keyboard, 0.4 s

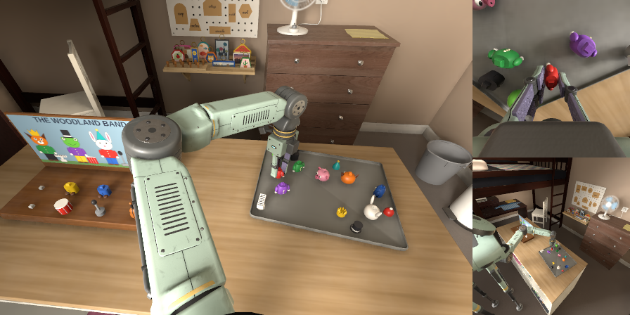R 138 533 534, 0 100 0, -70 0 -71, 24. Base. Head 5 42. Camera 1354, 0 67 74, 100 0 0

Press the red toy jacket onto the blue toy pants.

> r28 x9
